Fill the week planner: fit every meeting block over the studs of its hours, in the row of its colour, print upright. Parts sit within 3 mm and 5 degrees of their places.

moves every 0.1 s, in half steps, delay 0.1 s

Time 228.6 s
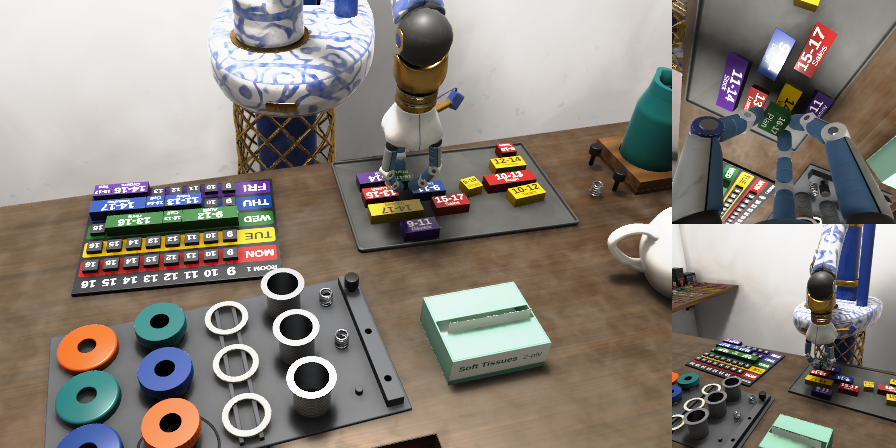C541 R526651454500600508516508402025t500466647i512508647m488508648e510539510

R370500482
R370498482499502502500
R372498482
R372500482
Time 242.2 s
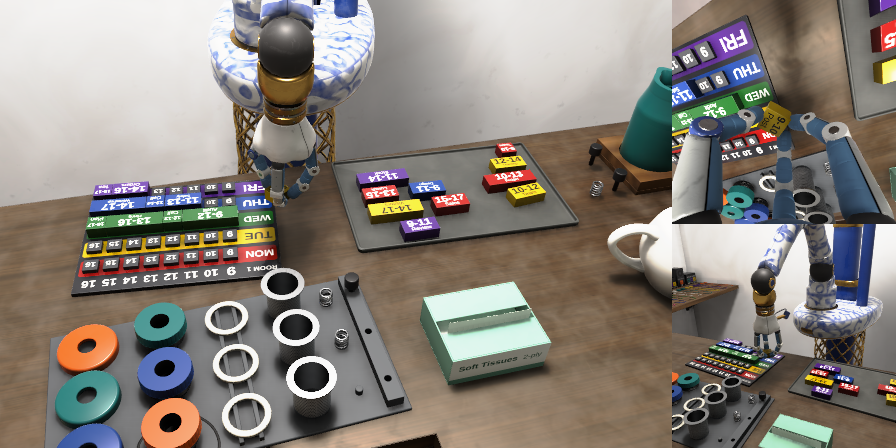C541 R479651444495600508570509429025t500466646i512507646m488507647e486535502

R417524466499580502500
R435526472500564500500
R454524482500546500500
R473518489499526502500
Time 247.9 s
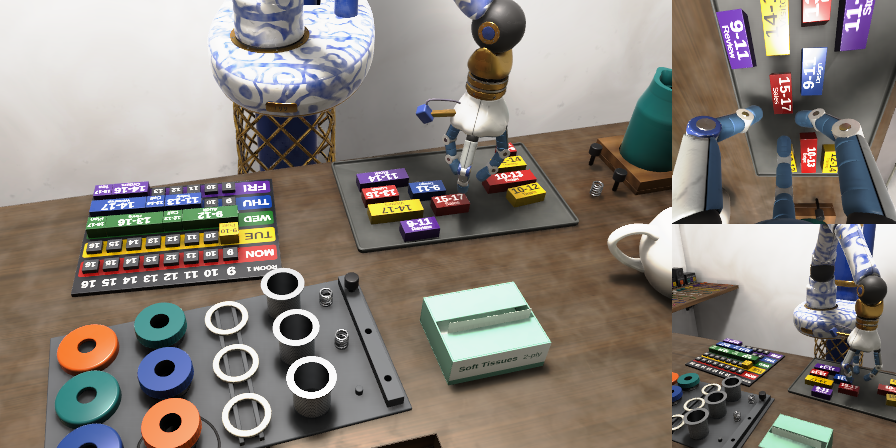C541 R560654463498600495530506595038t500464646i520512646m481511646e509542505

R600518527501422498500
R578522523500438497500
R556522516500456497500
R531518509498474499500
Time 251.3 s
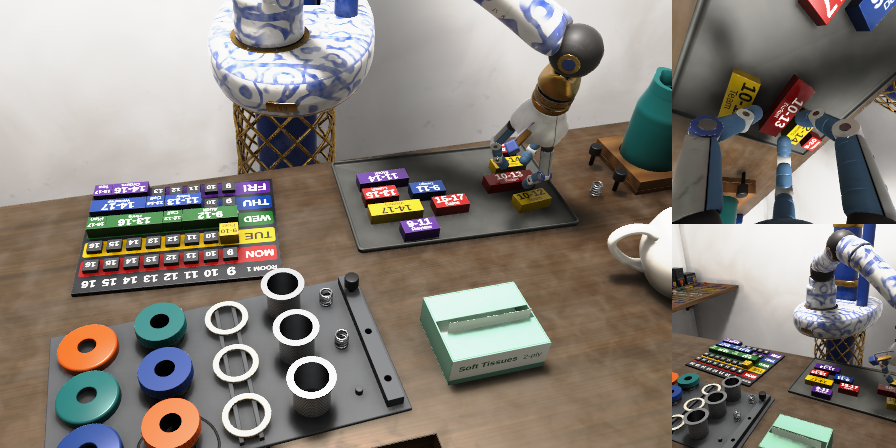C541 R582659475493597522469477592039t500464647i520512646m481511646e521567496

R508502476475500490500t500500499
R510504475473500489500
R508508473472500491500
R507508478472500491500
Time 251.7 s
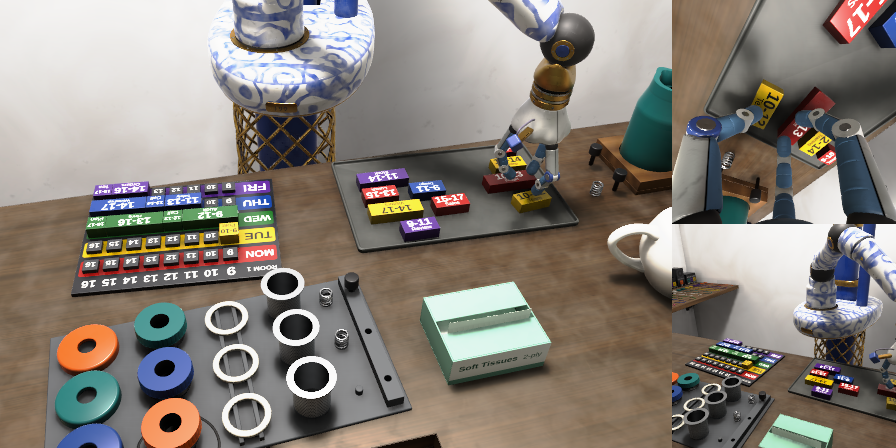C541 R584660470498600505468495595039t500464646i520512646m481511646e520561499

R505504486482498494500
R501500496
R500502500
hold
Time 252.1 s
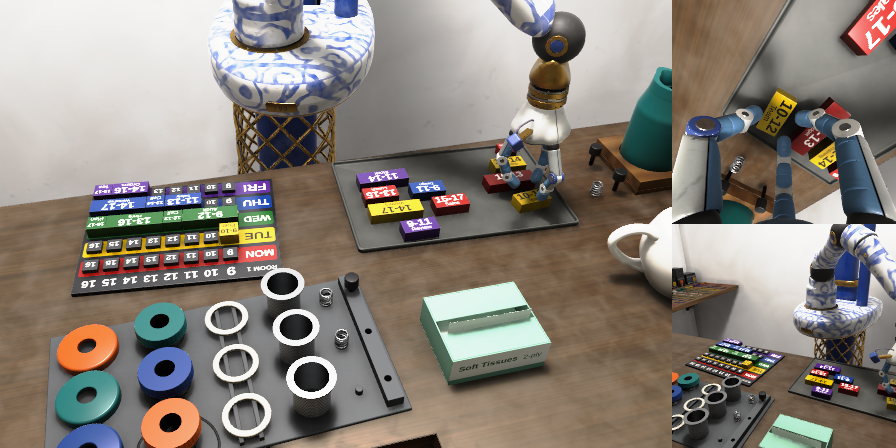C541 R585661466502600491467509594039t500464646i520512646m481511646e521557502

hold
R500506500
R501514498
R501518498
R500516500
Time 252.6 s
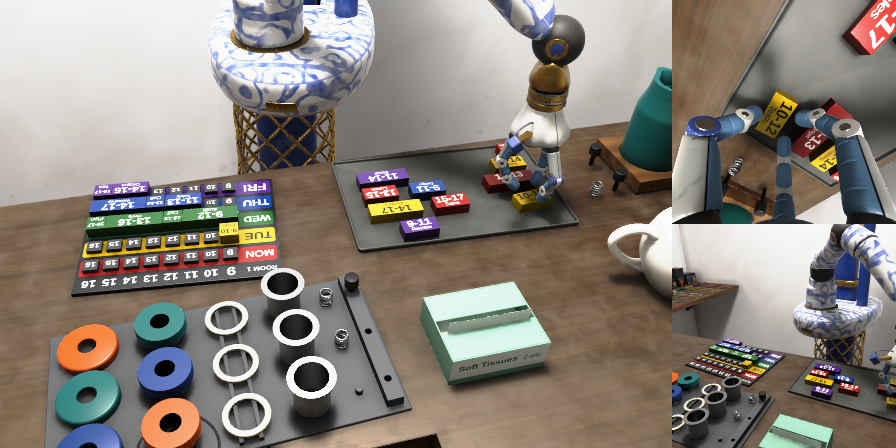C541 R585662466502600491467509594039t500464646i520512646m481511646e521559502

R499512502
R499508502
R500504500
R500502500
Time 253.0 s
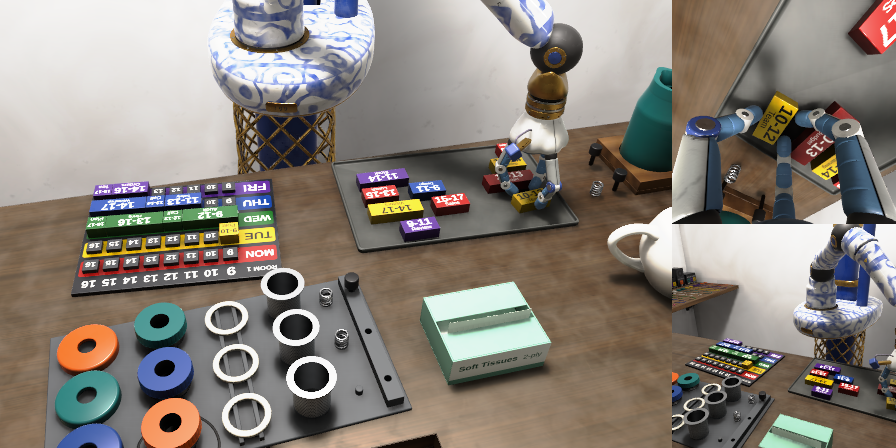C541 R585666466502600491467509594039t500464646i520512646m481511646e522560501

hold
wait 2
Rt500504500i496498500m503498500
hold
hold
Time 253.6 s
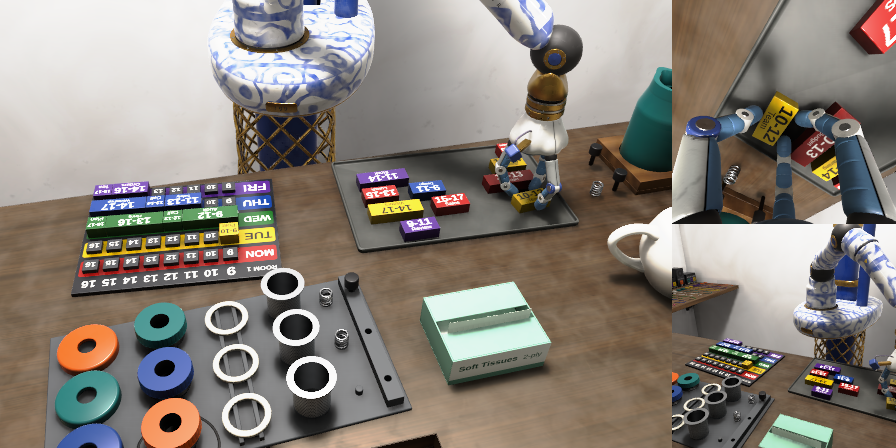C541 R585666466502600491467509594038t500464646i520512646m481511646e522560501

Rt500503500
Rt500504501i499498501m502499500
Rt500505501i498498501m503498500
Rt500505500i498497501
Rt500505499i498496500m503496499
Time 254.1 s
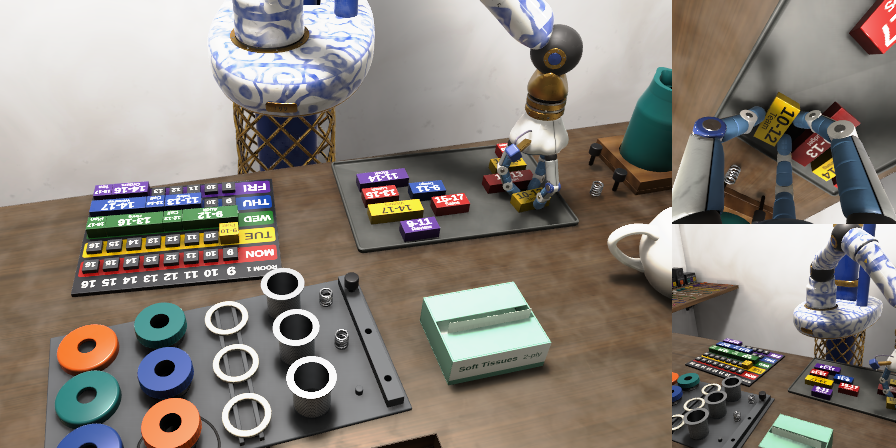C541 R585666466502600491467509594032t500467647i517510647m483510647e522560501

Rt500505497i498496498
Rt500505496i499496497m502496497
hold
hold
R500488500
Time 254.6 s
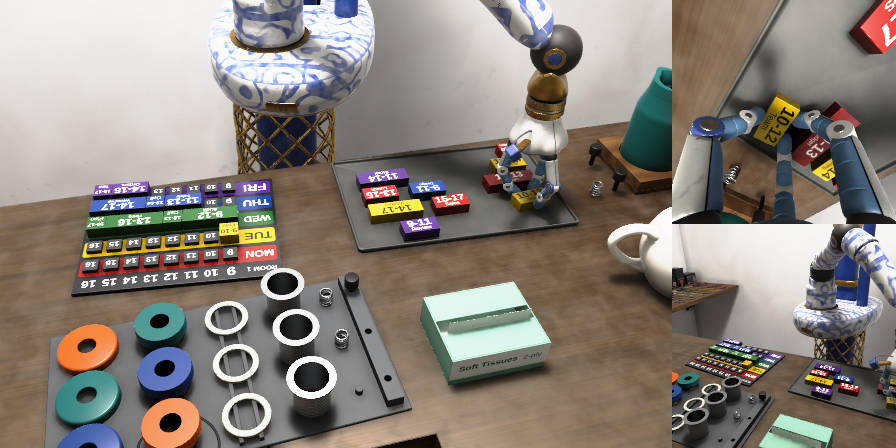C541 R585666466502600491467509594030t500468646i516509647m484510646e522560501

R500474500
R493462499500504500500
R481454495500514500500
R450454486500536500500
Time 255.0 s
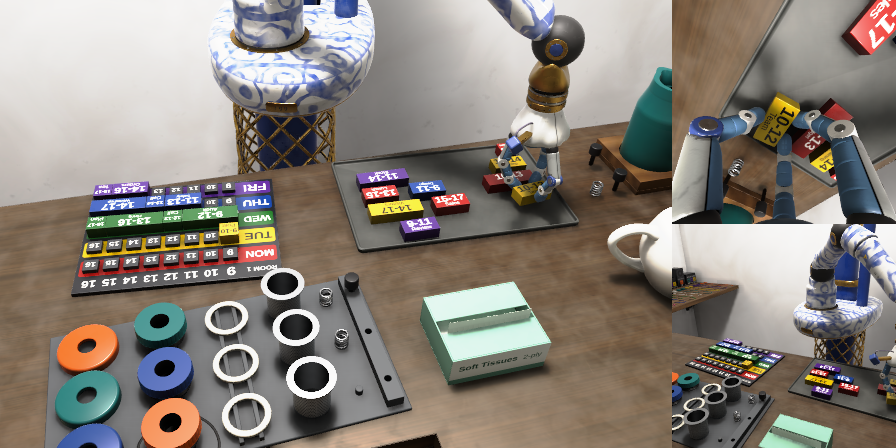C541 R585661466502600491469509594031t500468645i517509646m484510646e521557502

R418460479500558500500
R390468472500578500500e455438518
R373478467502590501500e455444518
R369488466502594501500
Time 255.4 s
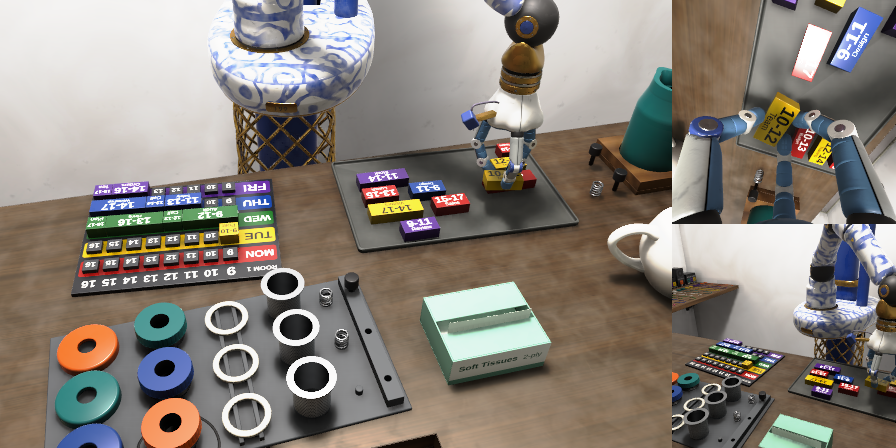C541 R571653463500600491501509600031t500468645i517509646m484510646e512545505

R366494464502594501500
R366496467500594503500
R366498467500596503500
R367500465502594501500
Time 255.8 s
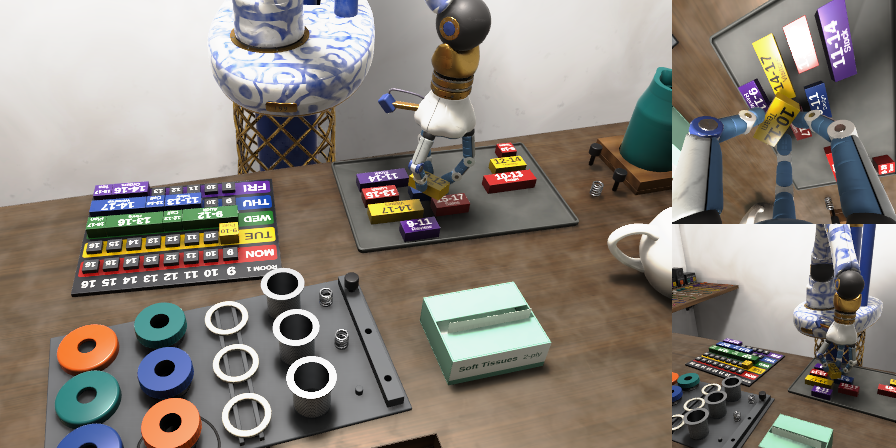C541 R542651456495600493566509574031t500468645i517509646m484510646e502536507

R367500465502592501500
R367500465500594503500
R367498465500592503500
R366498467500592500500
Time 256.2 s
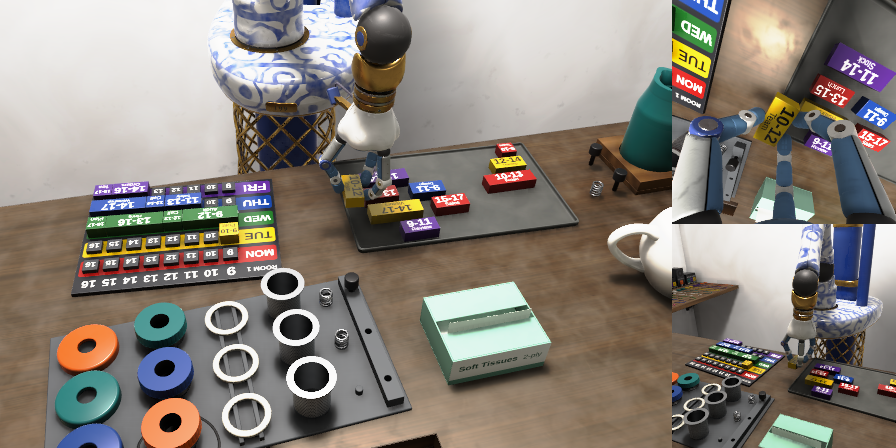C541 R512651450492600499599508511031t500468645i517509646m484510646e493534505

R366500467500592500500e467510477
R367504465500592503500
R369508466500592503500
R375516468499588502500
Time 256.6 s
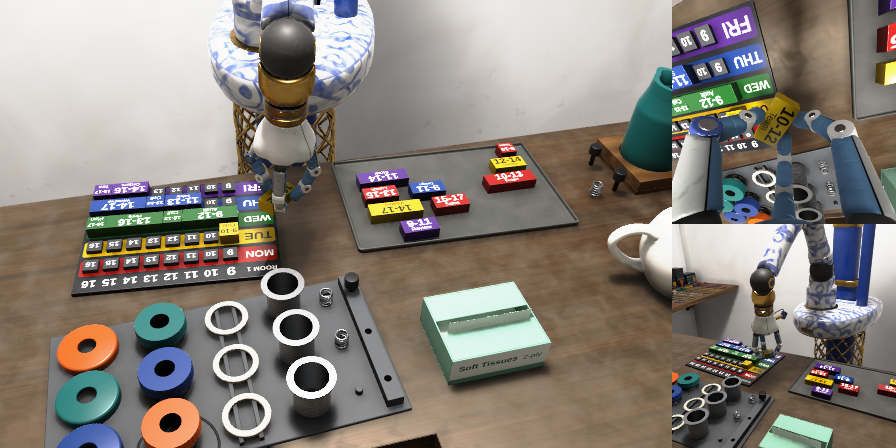C541 R482651443493600506581509442031t500468645i517509646m484510646e485536500

R387522473499578502500
R410526478500562500500
R435524485500544500500
R463518492499524502500
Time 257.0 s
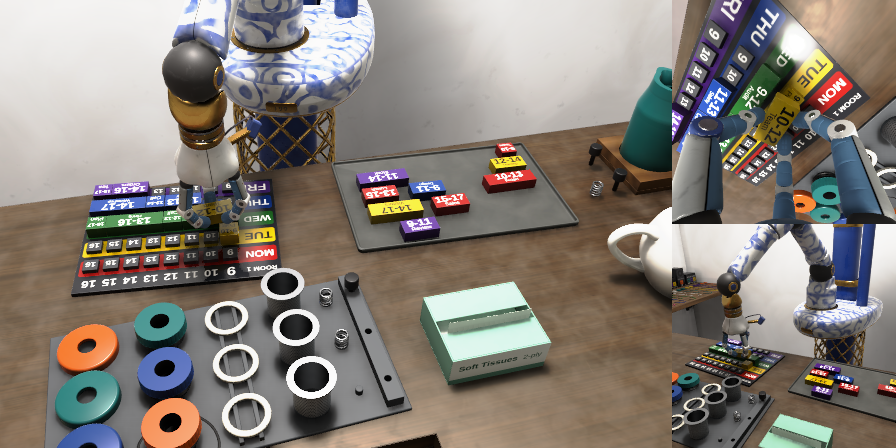C541 R453656437498600509526509404031t500468645i517509646m484510646e475543492

R487512497499510502500
R497508500
hold
R500502500
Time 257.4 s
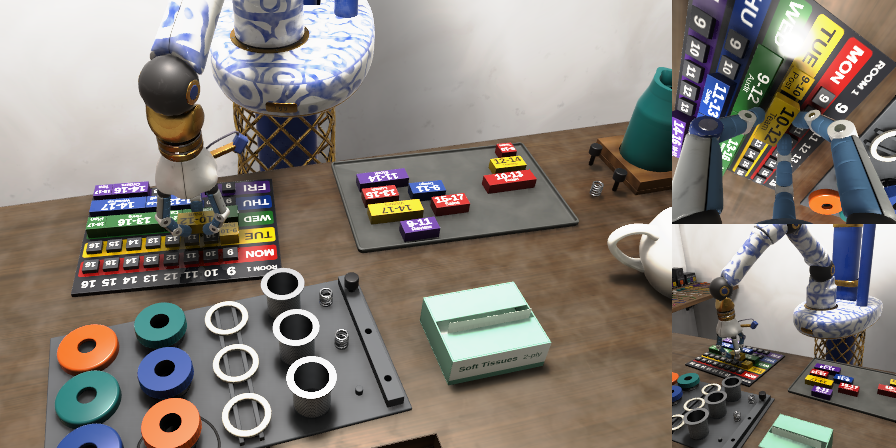C541 R448659436499600509514509401031t500468645i517509646m484510646e473546489

hold
hold
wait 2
R500508500496502499500
R502514501492502497500
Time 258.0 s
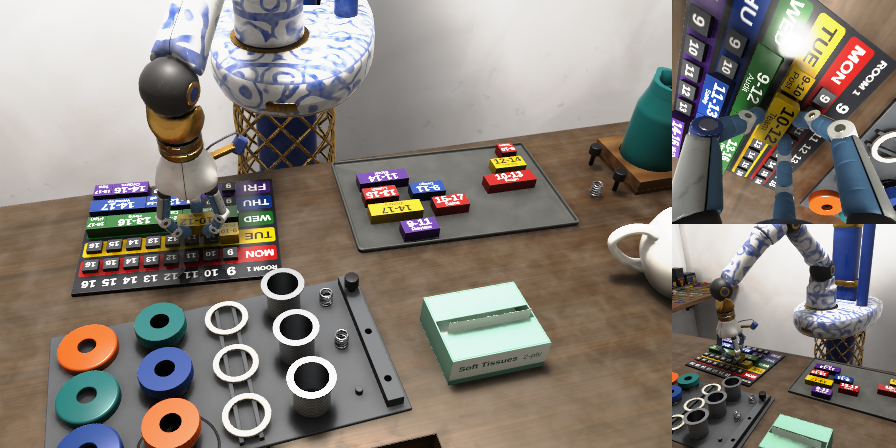C541 R448659436499600509514509401031t500468645i517509646m484510646e473546489

R503514502
R503514500
R503512500
R500506500
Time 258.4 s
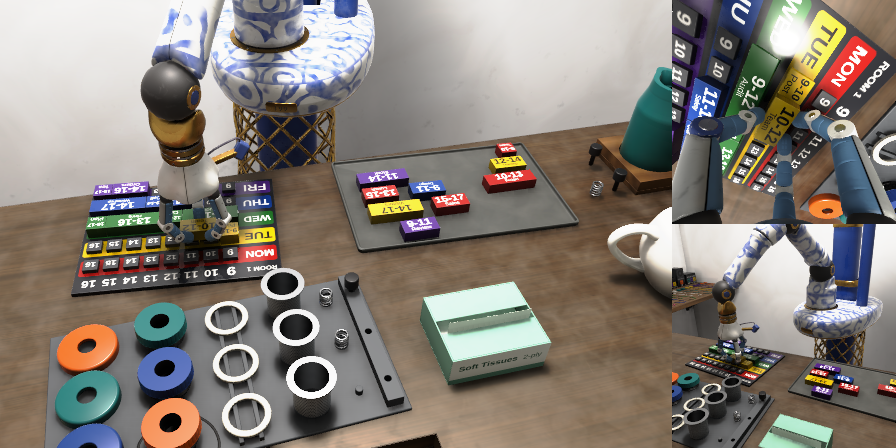C541 R449662436500600506513506401031t500468645i517509646m484510646e472547489

R499504502
hold
R500502500
hold
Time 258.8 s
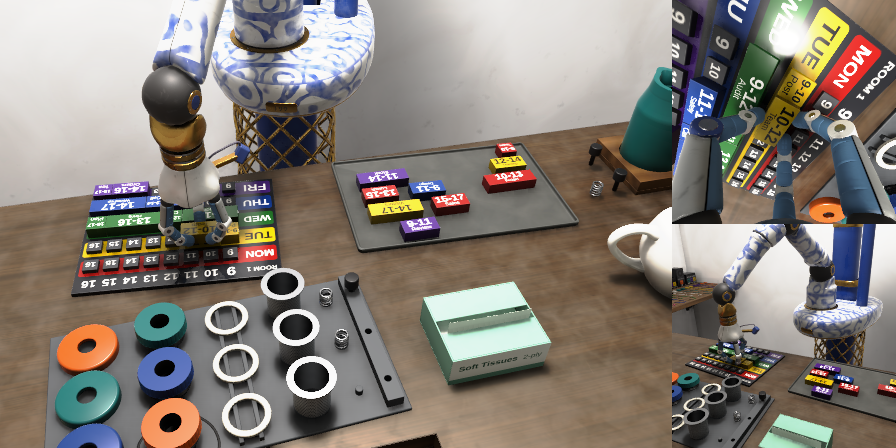C541 R449664436500600506513506401031t500468645i517509646m484510646e472547488

hold
hold
Rt500501502i506503500m494503500
Rt500501503i506504499m494504499
Rt500502503i506503499m494503499
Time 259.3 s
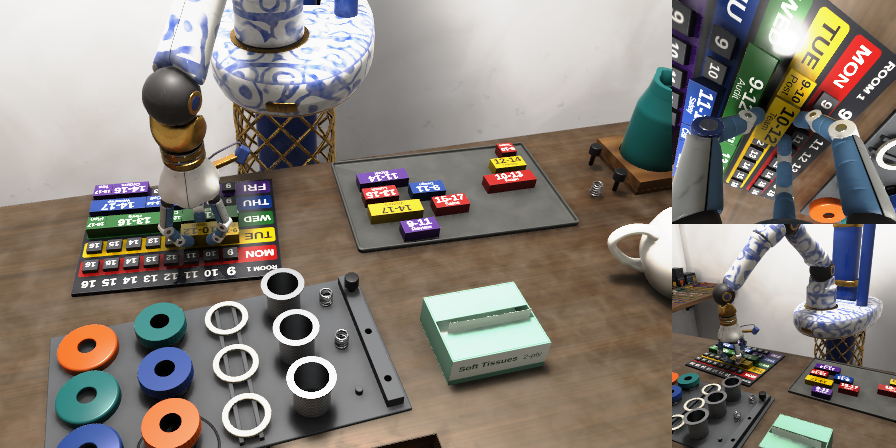C541 R449664436500600506513506401034t500468647i519511646m482511646e472547488

Ri505503499m495503499
Rt500501500i500500501m500500501
Rt500500497i498499501m502499501
Rt500497497i496498501m504498501
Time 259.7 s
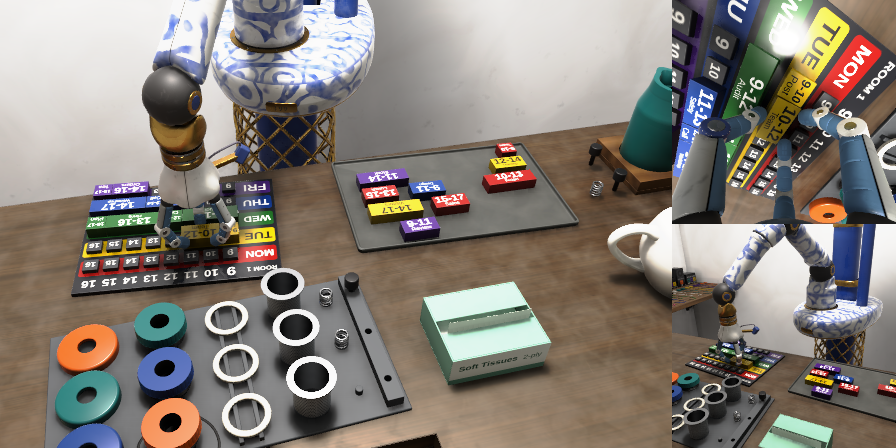C541 R449664436500600506513506401041t500469649i524513645m477514645e472547488

Rt500494496
Rt500497498
Rt500499499
Rt500502502
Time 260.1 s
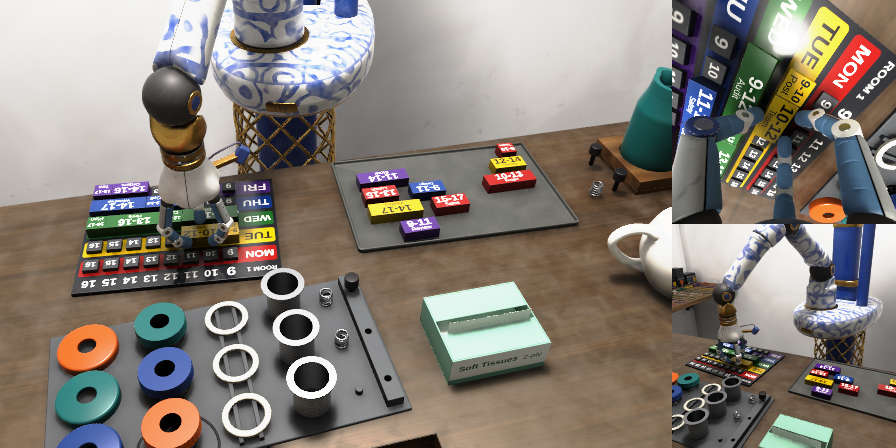C541 R449664436500600506513506401037t500466644i520512646m481512646e472547488

Rt500504503
R500498500
R500492500t500502501
R500486500
R500482500
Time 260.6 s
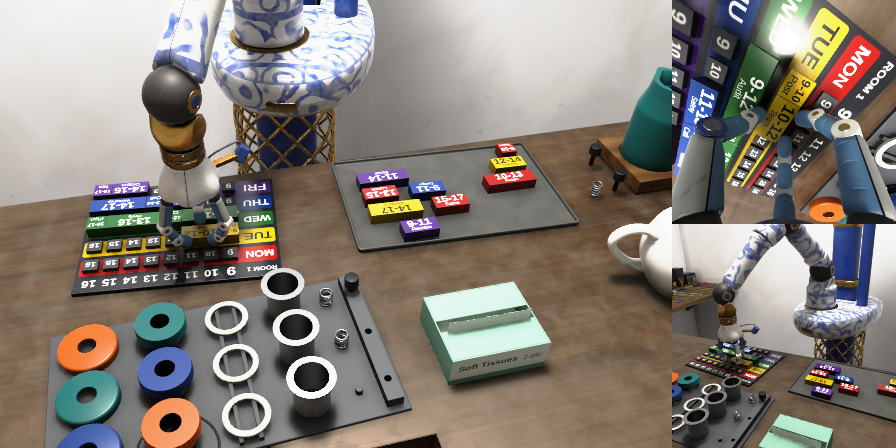C541 R449663436500600506513506401035t500468647i520511646m481512646e472547488

R500480500
R500486500m499500501
R500492500
R500496500
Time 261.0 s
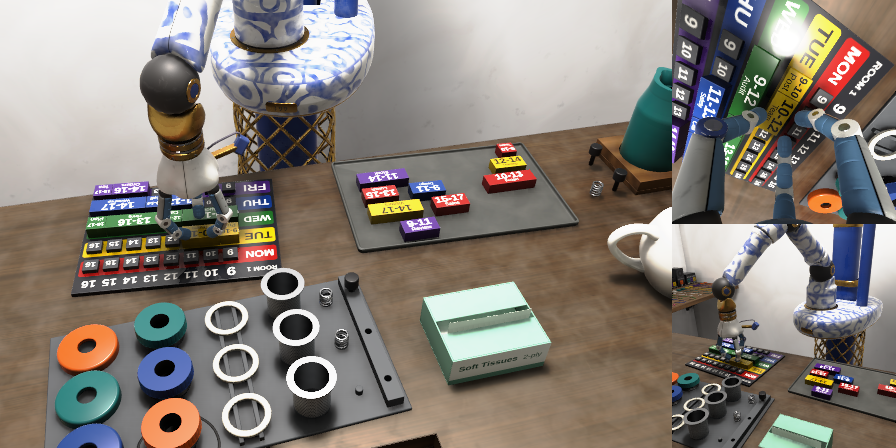C541 R449660436500600506513506401035t500469647i520511646m481512646e472545490

hold
hold
Rt500496500
Rt500495500
hold
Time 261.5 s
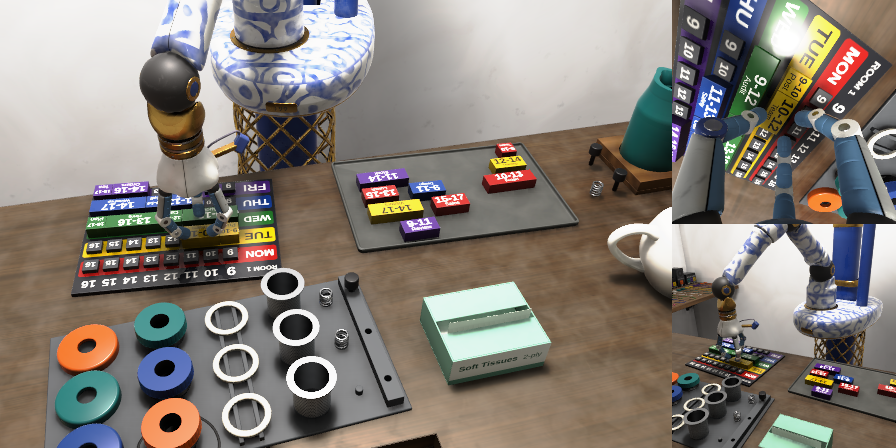C541 R449659436500600506513506401035t500469647i520511646m480512647e472545490

hold
hold
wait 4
R500488500
R500480500
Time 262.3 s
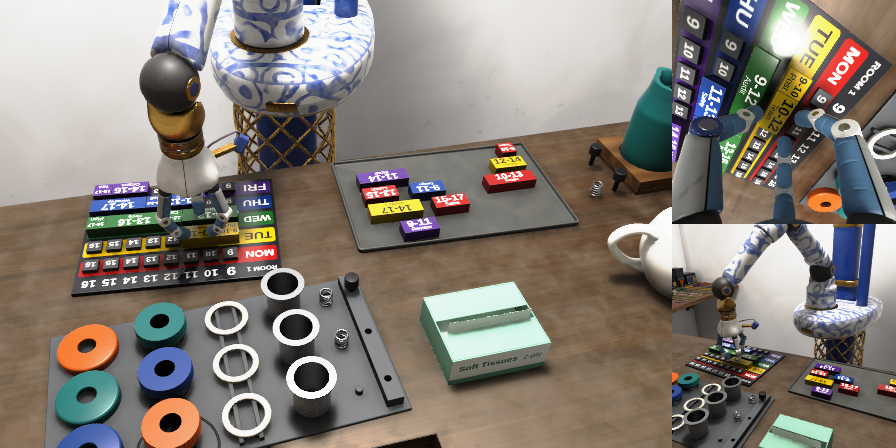C541 R449659436500600506513506401038t500464647i520511646m480512647e472545490

R503476502500496500500
R509478507500488500500
R526486518500466500500
R545494527500444500500
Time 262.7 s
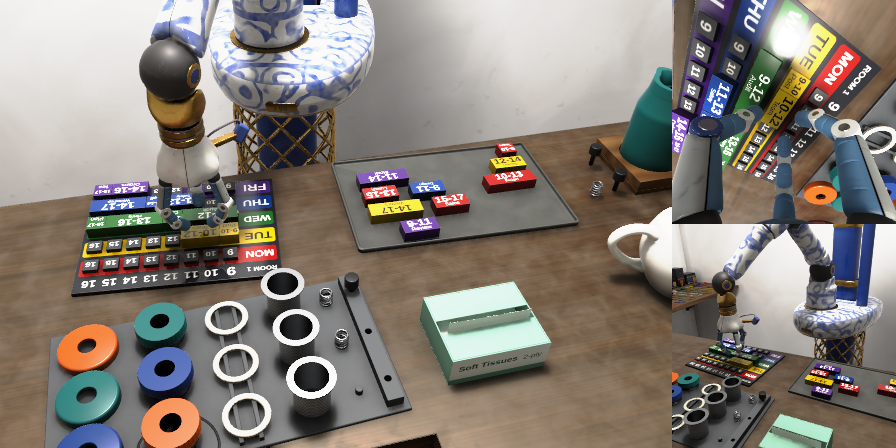C541 R450654437500600506518506402038t500464647i520511646m480512647e473542493

R560498537502426501500e522474527
R568500543502414501500e525472530
R573500547502410501500
R573498547502410501500
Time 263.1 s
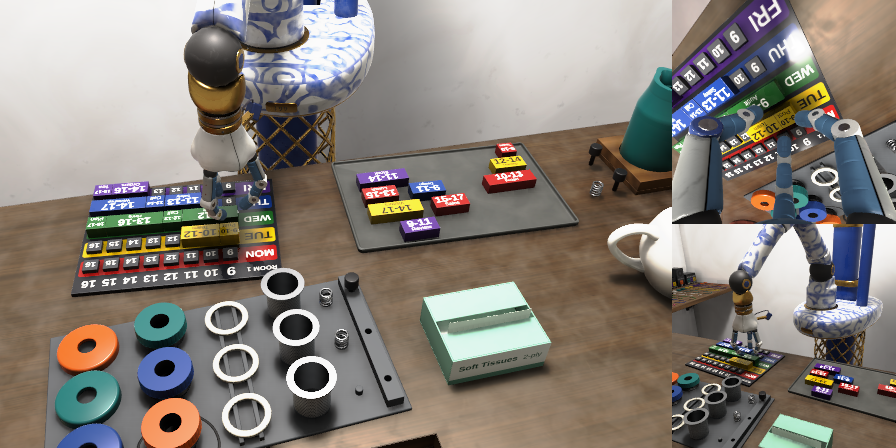C541 R462654444496600505566506425038t500464647i520511646m480512647e477536499

R571498545503410500500
R570500547503410500500
R570500547500410500500
R570498547500410500500
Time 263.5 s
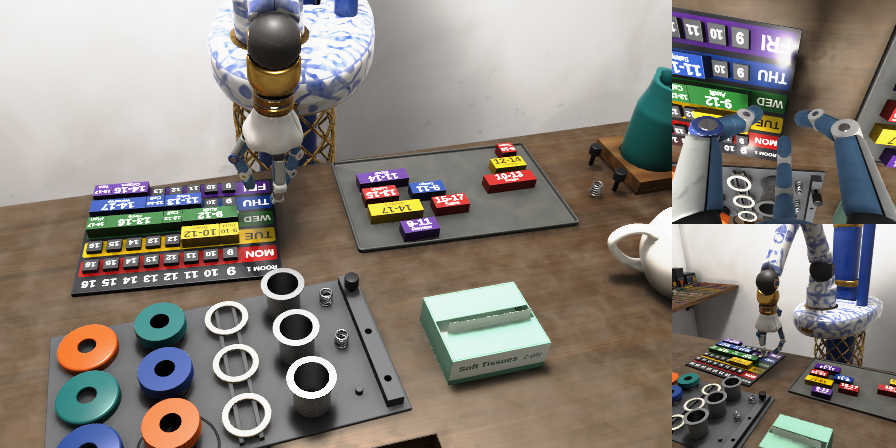C541 R478654454493600502599507486038t500464647i520511646m480512647e480530506

R568498546500412500500
R570500544500412500500
R571500545500412500500
R570500547500410500500
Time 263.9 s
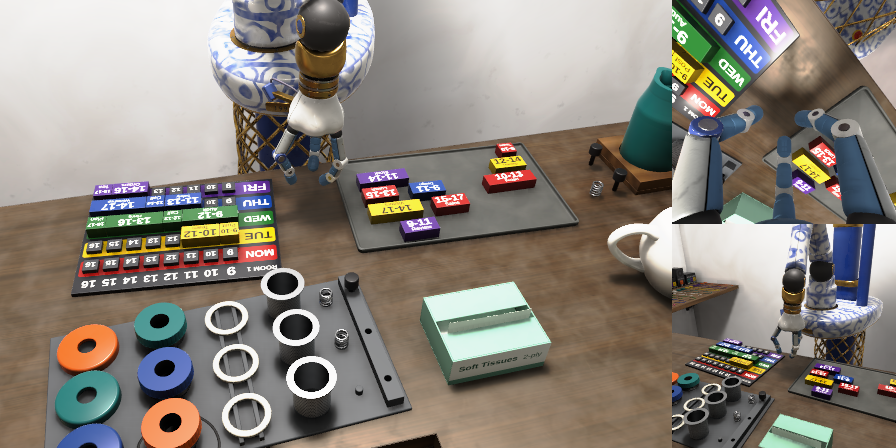C541 R494654463493600496585508552038t500464647i520511646m480512647e482526512

R568502546500410500500e515494517
R568506546500412500500
R565514543500416500500
R559520538500424497500
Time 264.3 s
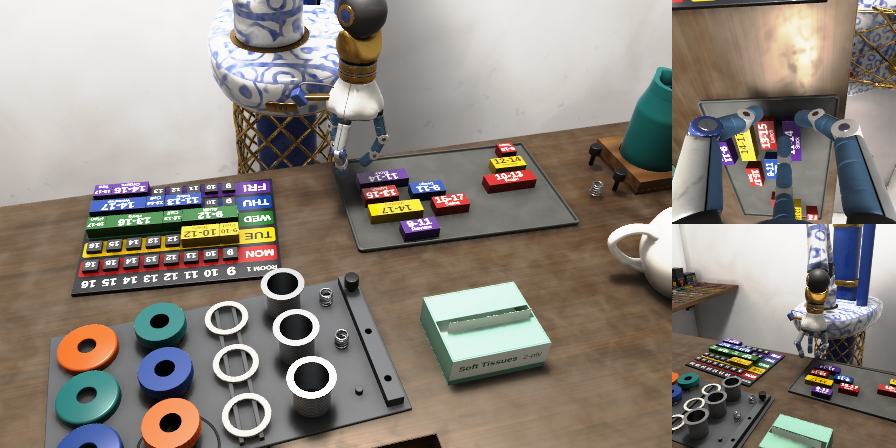C541 R510654473496600492531509595038t500464647i520511646m480512647e486525515

R547524531501440498500
R533522523501458498500
R519518512500476497500
R506512505498490499500
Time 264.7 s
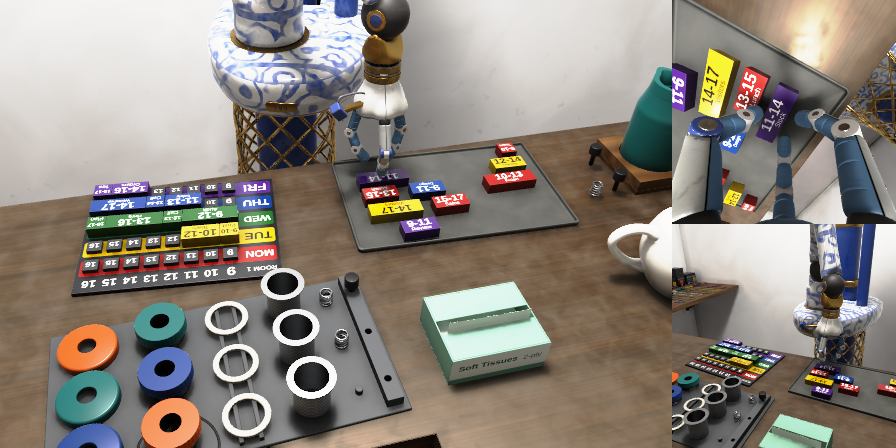C541 R521659479500600491487509599038t500464647i520511646m480512647e489527512

R502508501500498500500
R500504500
hold
R500500500
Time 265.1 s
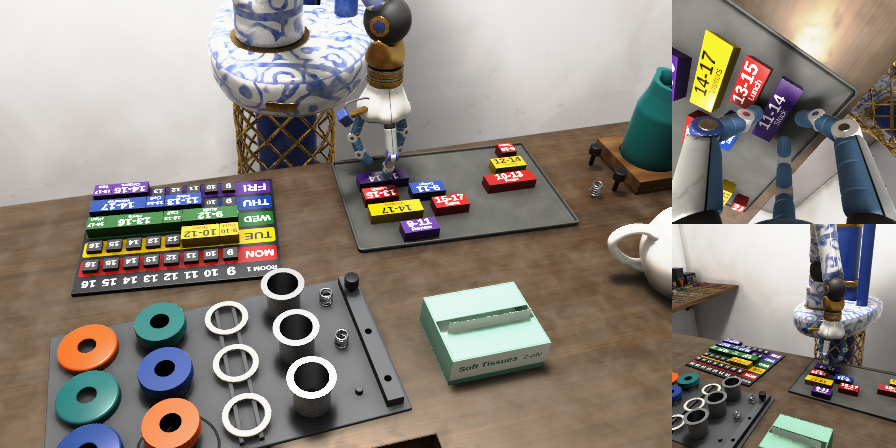C541 R522661480501600491479509597038t500464647i520511646m480512647e491528511

hold
hold
hold
R510502503500498500500
R519504505
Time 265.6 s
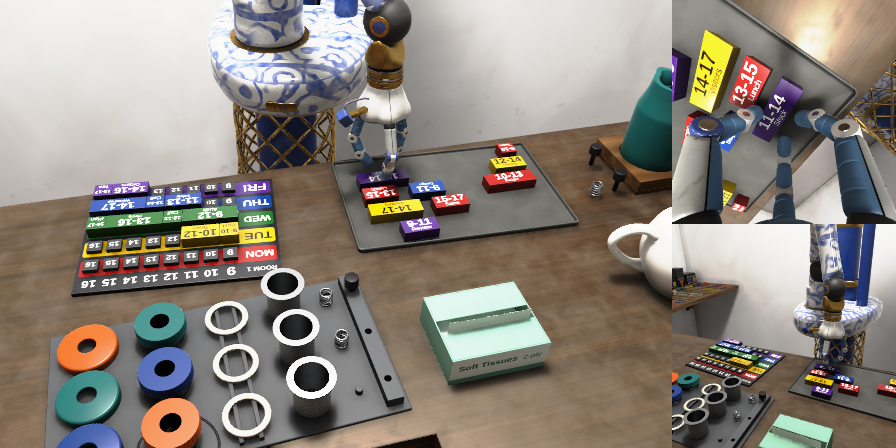C541 R523662481502600491480509597038t500464647i520511646m480512647e491528511

R515512504
R505518504
R500518500
R500514500
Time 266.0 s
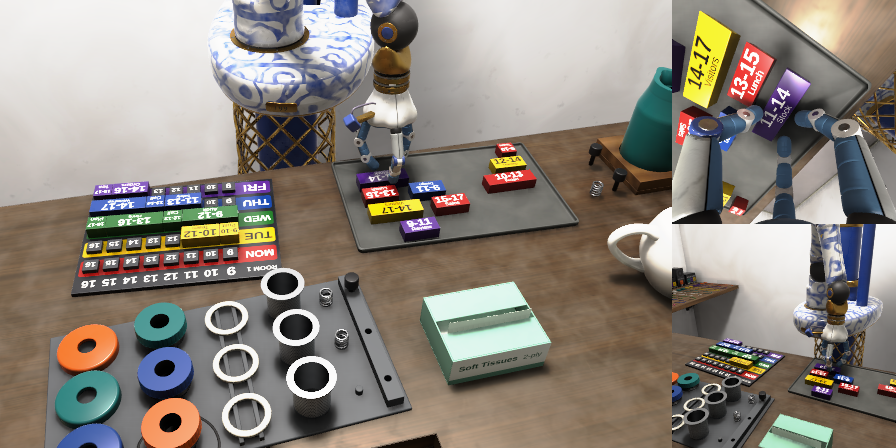C541 R525665481501600491479509597038t500464647i520511646m480512647e494530510

R500508500t500500499
R499504502t500501499
hold
hold
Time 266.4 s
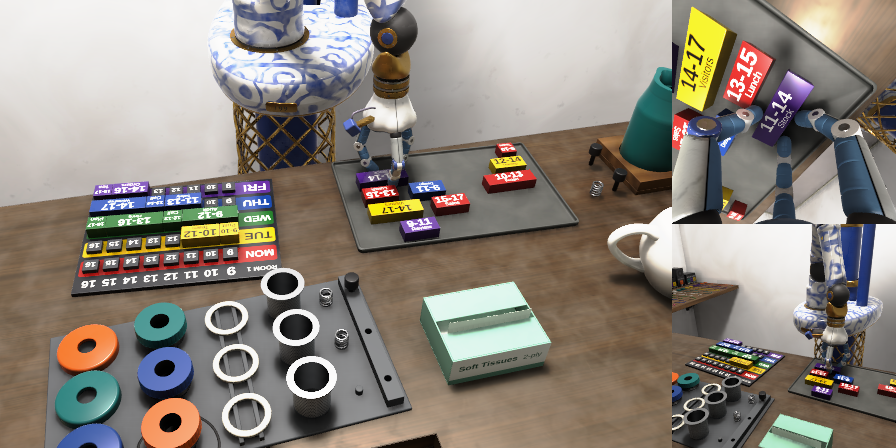C541 R525666481502600491479509597038t500464646i520511646m480512647e495531509

hold
Rt500502500i494496500m506496500
hold
hold
Ri497498500m505497499
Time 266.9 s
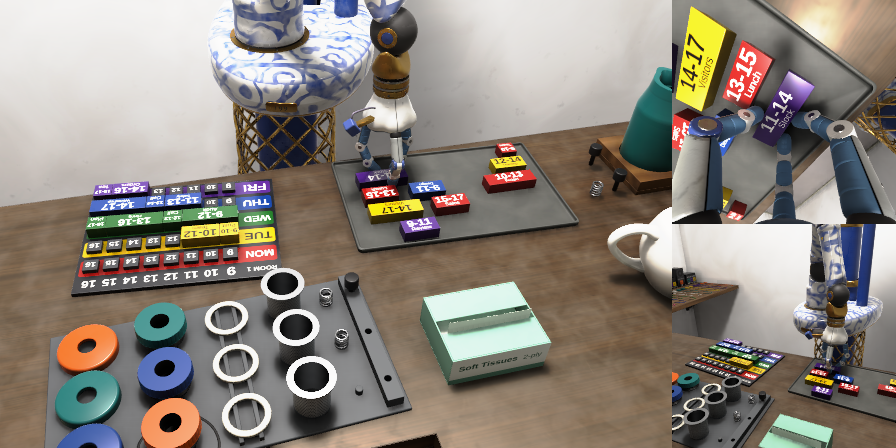C541 R525666481502600491479509597031t500465646i516509647m484509647e495531509

Rt500502501i496498500m506496499
Rt500503500i495497499m507495498
Rt500504500i494496499
Rt500506499m503496498
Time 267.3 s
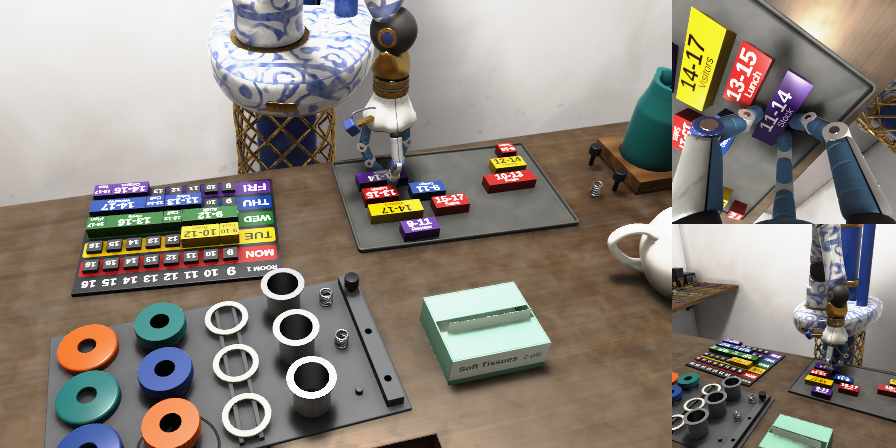C541 R525666481502600491479509597026t500465647i512507647m489507647e495531509

Rt500507498i498498498m500496498
Rt500508497i501499498m497497498
hold
hold
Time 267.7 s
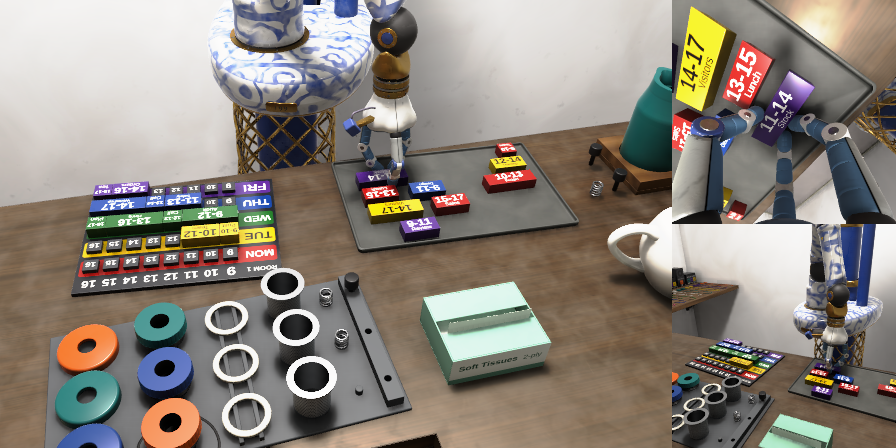C541 R525666481502600491479509597025t500466647i511508646m488508646e495531509

R500488500
R498474499
R497462498500504500500
R495456494500512500500
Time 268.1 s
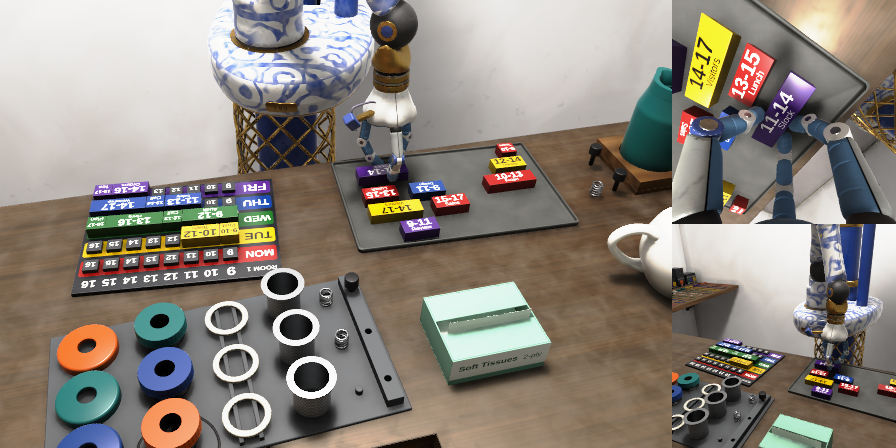C541 R525662481502600491479509597025t500467646i511509645m487508645e493530510

R486456482500536500500
R477460472500560500500
R467470464500580500500
R462480460500592500500
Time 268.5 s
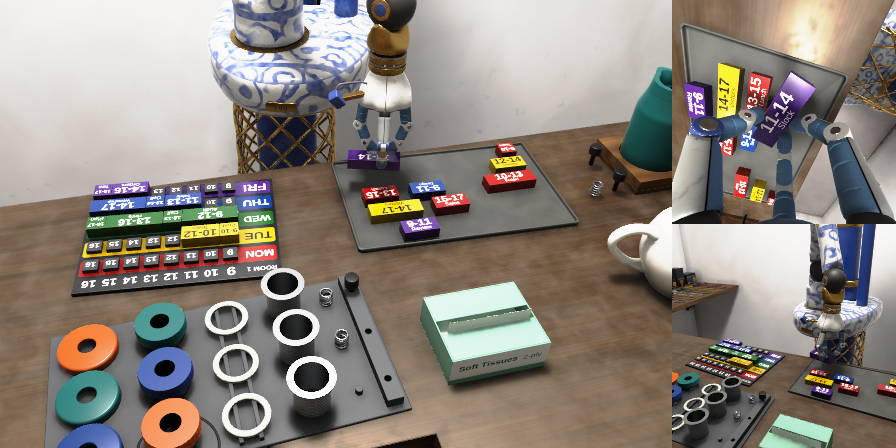C541 R521653477499600491514509599025t500467646i511509645m487508645e488525515

R461488462502594501500
R460492464502594501500e513504500
R459496465499596502500
R459498468499594502500
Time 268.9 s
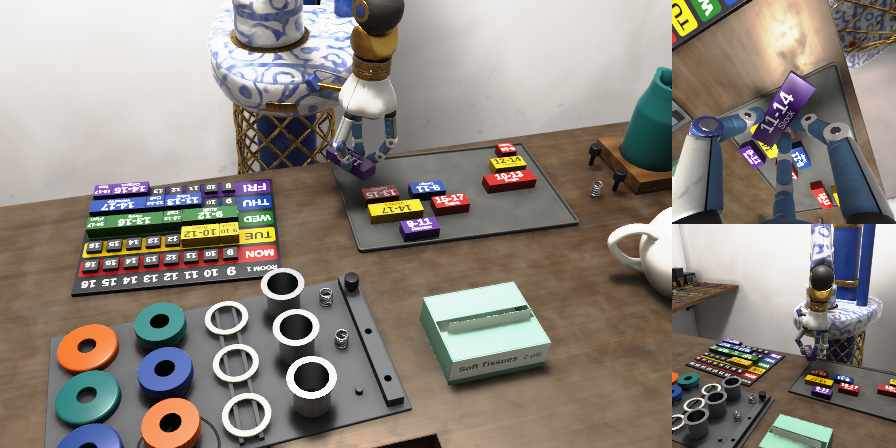C541 R512651469493600495577509564025t500467646i511509645m487508645e489525516

R457500471500594500500
R457500474499594502500
R457500477499594502500
R457500477500594500500
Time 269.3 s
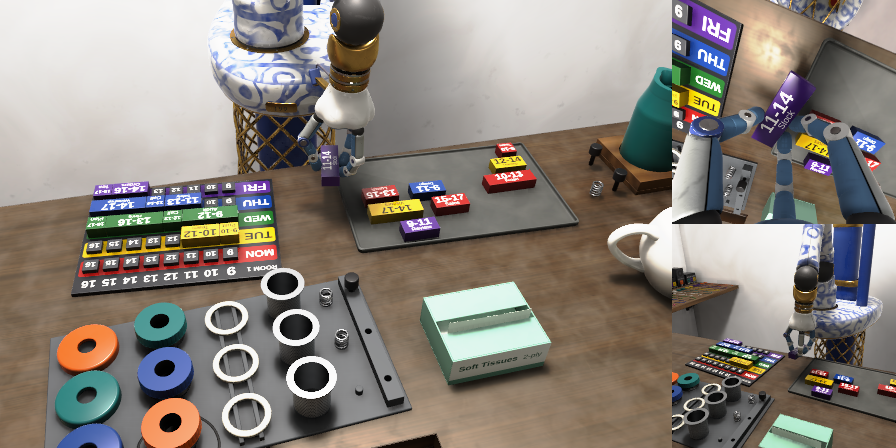C541 R502651463491600500600509496025t500467646i511509645m487508645e490527513

R455500480500596500500
R455500483499596502500
R455498486499594502500
R454498487500594500500
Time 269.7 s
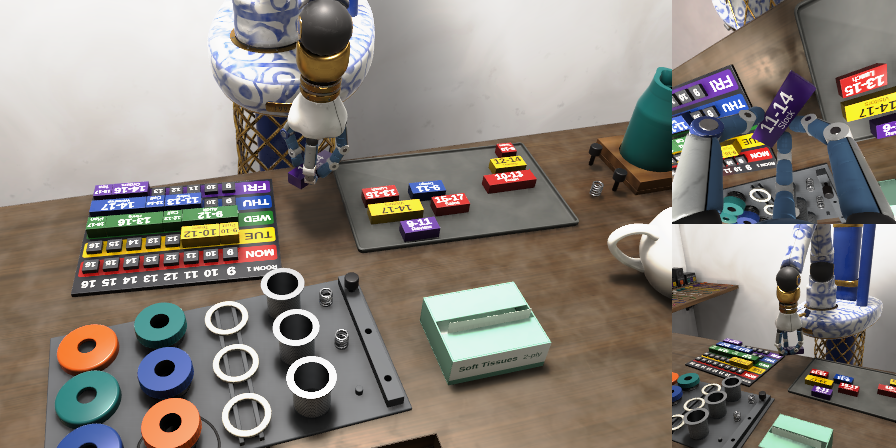C541 R492651459493600506570509429025t500467646i511509645m487508645e490529510

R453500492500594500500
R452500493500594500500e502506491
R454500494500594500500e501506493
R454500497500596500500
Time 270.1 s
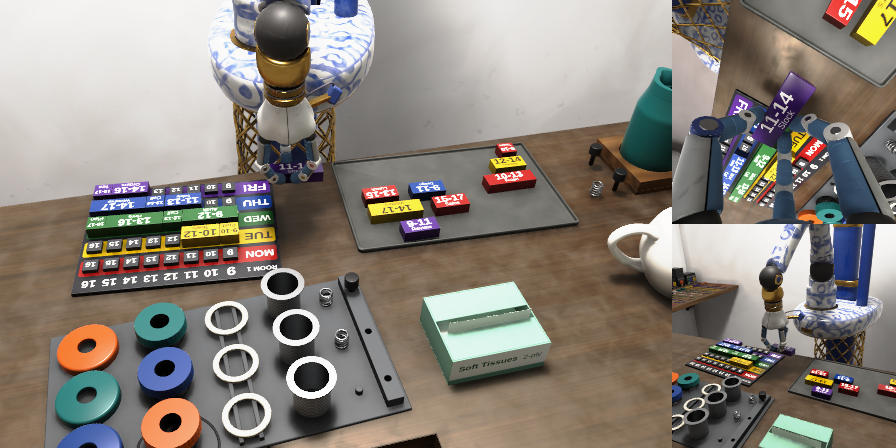C541 R482651457500600509504509401025t500467646i511509645m487508645e489530508

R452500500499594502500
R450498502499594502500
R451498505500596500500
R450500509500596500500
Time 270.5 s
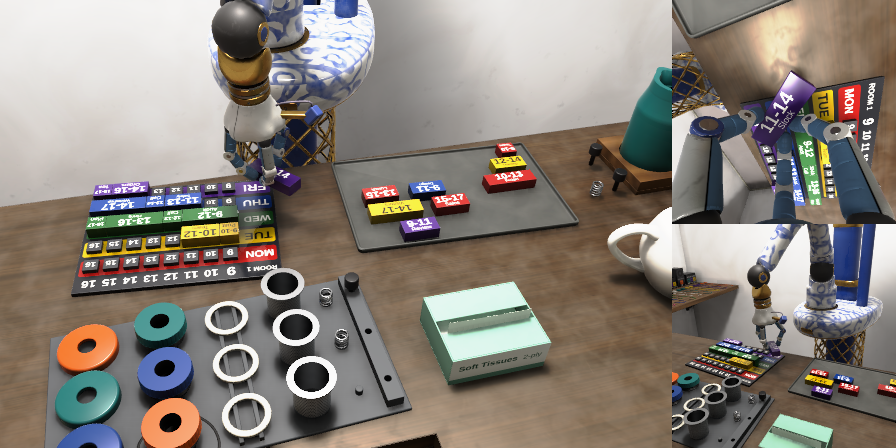C541 R471651458506600507436509424025t500467646i511509645m487508645e487530507

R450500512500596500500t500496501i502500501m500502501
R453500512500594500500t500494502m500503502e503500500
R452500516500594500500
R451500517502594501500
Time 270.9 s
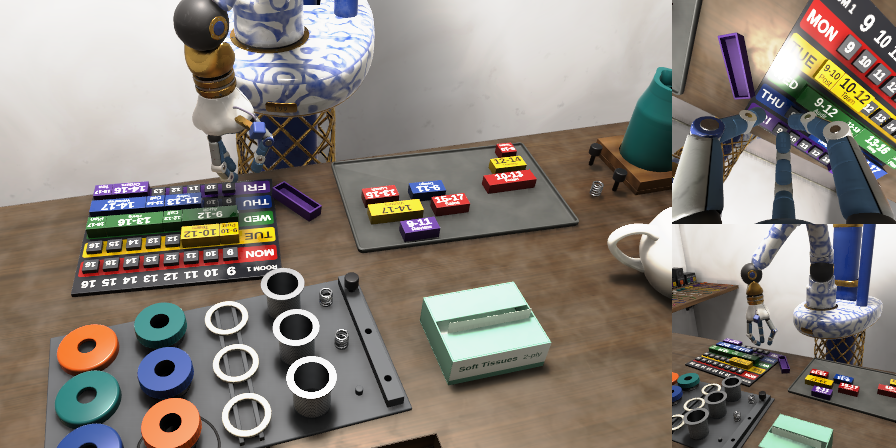C541 R461651460510600501401510487026t500467646i513507646m486507646e486530507

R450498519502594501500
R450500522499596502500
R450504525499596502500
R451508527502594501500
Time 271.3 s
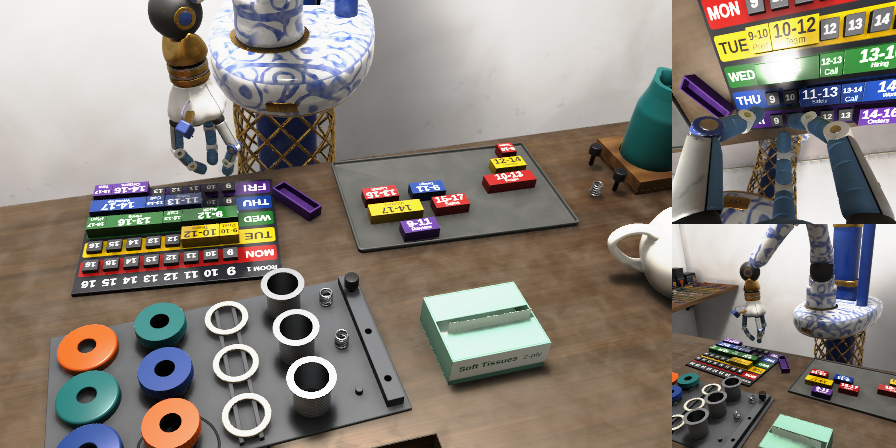C541 R449651465508600494419510558027t500466647i513507646m486508647e486530507

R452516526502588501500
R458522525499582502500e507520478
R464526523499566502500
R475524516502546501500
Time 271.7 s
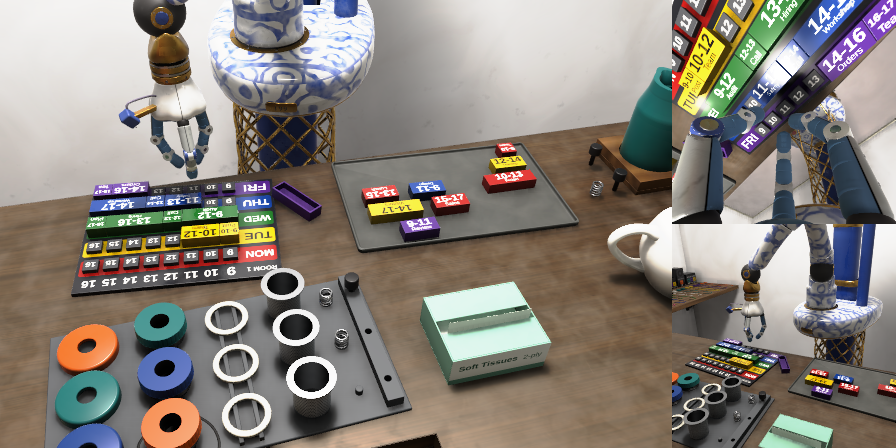C541 R440654470504600491465510593027t500466647i513507646m486508647e486533504

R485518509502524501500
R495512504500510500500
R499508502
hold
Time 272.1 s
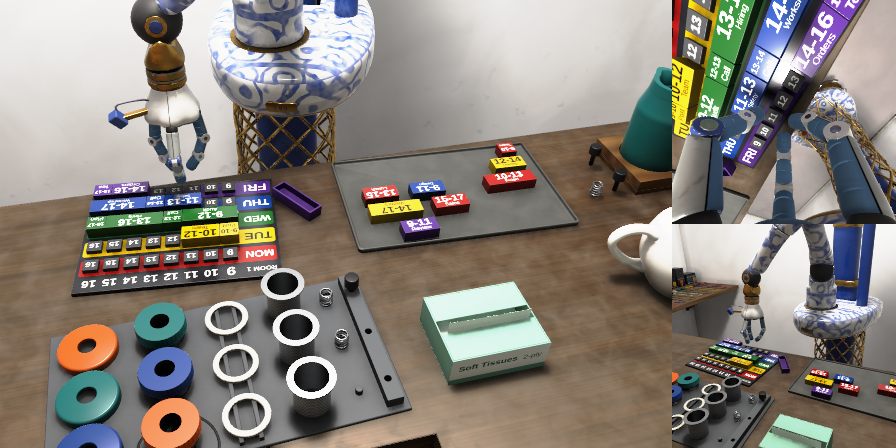C541 R437659473502600491488509599027t500466647i513507646m486508647e486536500

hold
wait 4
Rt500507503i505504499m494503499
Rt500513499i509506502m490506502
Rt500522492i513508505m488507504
